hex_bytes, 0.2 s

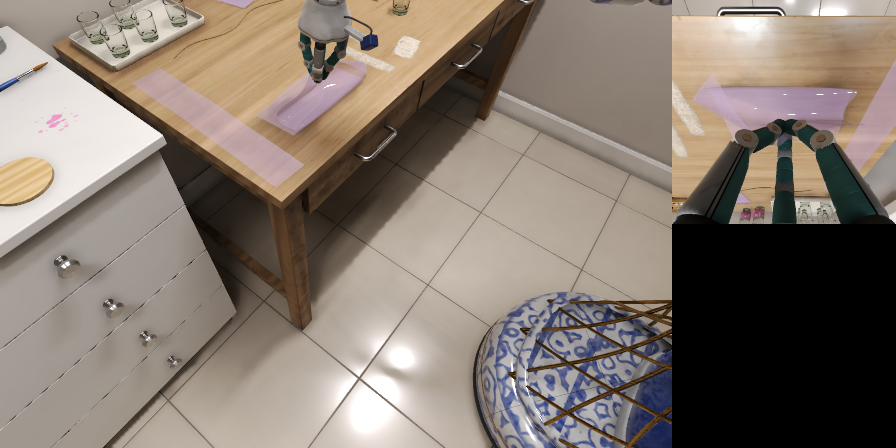R -22 468 659, -10 99 10, -93 -6 -37, 0, tips 0 -5 149, 5 5 149, -9 6 149. Camera 1289, 1 83 56, 100 -2 0

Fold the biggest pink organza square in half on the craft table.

7778418EB8358487FDFFF800800800800800800800800800
